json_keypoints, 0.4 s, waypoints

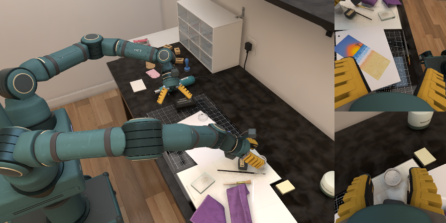R 776 -315 835, 75 -28 -59, -35 -94 0, 59. L 604 5 913, -17 -74 -65, -97 23 0, 85. Camera 296 -803 1631, 24 71 -66, 92 -39 -9
{"right": {"points": [685.9, -280.6, 906.1, 790.2, -277.6, 834.8, 762.3, -351.5, 834.7]}, "left": {"points": [624.5, 94.0, 991.3, 552.6, 17.6, 912.9, 654.9, -6.6, 913.1]}}

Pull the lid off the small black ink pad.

{"right": {"points": [637.3, -232.4, 922.8, 744.3, -244.6, 853.3, 697.7, -321.7, 853.4]}, "left": {"points": [624.3, 93.8, 991.2, 552.5, 17.3, 912.7, 654.7, -6.9, 913.0]}}
